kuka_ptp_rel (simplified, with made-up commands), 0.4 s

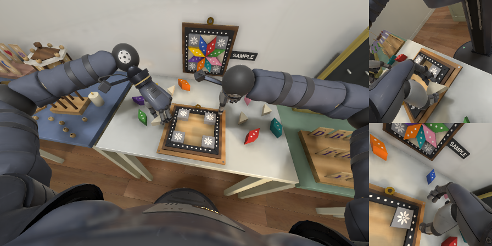R joints 86 33 -85 120 52 -101 99, 496 -93 97, 0 0 -100, 96 -28 0, 59, tips 15 10 125, 24 83 126, 7 83 126, -10 41 64, -22 39 59. L joints 77 53 -75 113 117 -79 -60, 397 144 93, 0 1 -100, 45 89 1, 23, tips 15 -26 124, 24 -63 125, 7 -64 125, -10 -42 56, -22 -42 51. Torso joints 591. Base. Camera 121 10 491, 56 8 -83, 14 -99 0

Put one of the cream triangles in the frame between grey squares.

R: PTP_REL {A1 2.47, A2 2.05, A3 -1.82, A4 -3.45, A5 3.54, A6 -4.98, A7 10.57}
R: GRIP(59.0)
R: SET_ring({ring_x 0.0, ring_y -1.0, ring_z 1.0})
L: PTP_REL {A1 0.72, A2 -3.78, A3 -2.17, A4 1.54, A5 -9.12, A6 10.07, A7 19.37}
L: GRIP(8.3)
SET_torso({t1 0.9})
